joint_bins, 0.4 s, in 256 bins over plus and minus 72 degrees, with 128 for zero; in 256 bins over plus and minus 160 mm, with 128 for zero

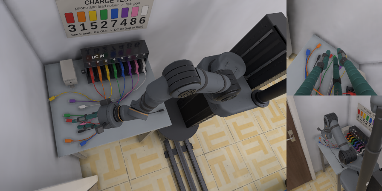R joints -38 38 51 115 29 -48 98, 754 31 140, 79 -20 -58, 56 -14 82, 29. Torso joints 788. Base. Camera 678 267 960, -27 -32 -91, -94 30 17

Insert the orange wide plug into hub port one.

137 116 150 92 135 143 114 57 128 128 128 128
